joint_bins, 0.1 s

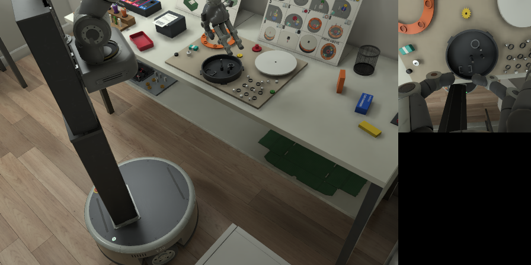R joints 13 34 25 113 -35 43 95, 549 74 998, 0 0 -100, 21 -98 0, 32, tips 0 -31 157, 30 125 157, 0 24 160, -30 125 157. Torso joints 881. Base. Camera -29 -1152 1847, 24 65 -72, 90 -43 -9

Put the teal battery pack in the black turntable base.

128 128 128 128 128 128 128 46 128 129 128 128 128 128 128 128 128 128 128 128 128 128 128 128
